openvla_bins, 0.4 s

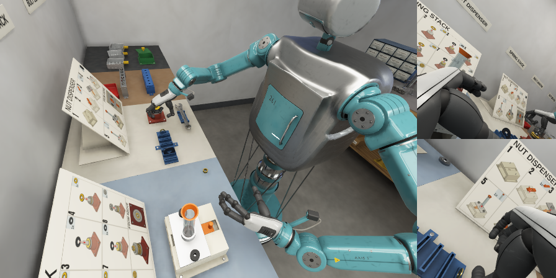R -218 -97 850, -19 76 62, -93 7 -37, 33, tips 15 14 109, 15 80 110, 6 43 74. L 94 160 552, -40 -62 68, 88 -4 47, 96, tips 15 12 123, 21 -106 124, 4 -106 125. Base. Camera 641, 10 -72 -69

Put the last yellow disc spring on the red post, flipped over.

143 157 104 180 118 154 88 128 128 128 128 128 128 128 128 128 128 128 128 128 128 128 255 128 128 128 128 128 128 128 128 128 128 128 128
